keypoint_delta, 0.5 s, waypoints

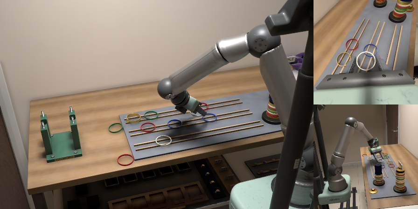R 145 783 1198, 53 71 47, 66 0 -75, 59. Camera 856, -1 53 85, 100 2 0

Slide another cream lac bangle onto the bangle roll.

R648408524536499478504498470
